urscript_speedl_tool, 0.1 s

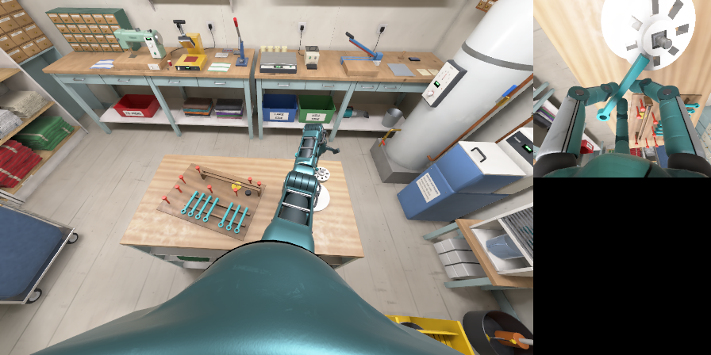R 205 672 564, -8 100 3, -74 -4 -67, 21, tips 0 -14 151, 18 10 152, -18 11 152. Base. Head 3 55. Camera 1697, 0 82 58, 100 0 0

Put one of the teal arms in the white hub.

speedl(in_tool([0.000, 0.000, 0.000, 0.00, 0.00, 0.00]), a=5)
rq_move(245)
set_thumb([0.000, 0.000, 0.000])
set_index([0.000, 0.000, 0.000])
set_middle([0.000, 0.000, 0.000])
set_base([0.000, 0.000, 0.00])
set_head([0.00, 0.00])
